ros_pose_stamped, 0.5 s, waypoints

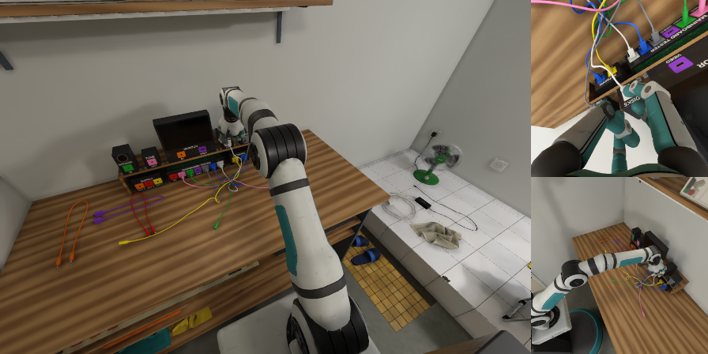R 833 -33 211, 39 0 -92, 92 6 39, 40, tips 0 28 100, 21 -7 147, 17 23 147, -17 23 147, -21 -7 147. Base. Camera 19 153 735, 67 -30 -68, -41 -91 0
pose: {position: {x: 0.8331, y: -0.0327, z: 0.2108}, orientation: {x: 0.673, y: 0.712, z: 0.140, w: 0.145}}
gripper: {position: 0.0403}
thumb: {thumb_x: 0.0000, thumb_y: 0.0278, thumb_z: 0.0996}
index: {index_x: 0.0215, index_y: -0.0069, index_z: 0.1467}
middle: {middle_x: 0.0167, middle_y: 0.0230, middle_z: 0.1467}
ring: {ring_x: -0.0166, ring_y: 0.0226, ring_z: 0.1471}
little: {little_x: -0.0213, little_y: -0.0068, little_z: 0.1466}
base: {forward: 0.0000, left: 0.0000, turn_left: 0.000}

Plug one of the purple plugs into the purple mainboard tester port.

pose: {position: {x: 0.8331, y: -0.0337, z: 0.2111}, orientation: {x: 0.672, y: 0.712, z: 0.139, w: 0.148}}
thumb: {thumb_x: 0.0000, thumb_y: 0.0277, thumb_z: 0.0990}
index: {index_x: 0.0213, index_y: -0.0069, index_z: 0.1467}
middle: {middle_x: 0.0165, middle_y: 0.0230, middle_z: 0.1468}
ring: {ring_x: -0.0165, ring_y: 0.0225, ring_z: 0.1480}
little: {little_x: -0.0209, little_y: -0.0071, little_z: 0.1469}
base: {forward: -0.0020, left: 0.0723, turn_left: 0.000}
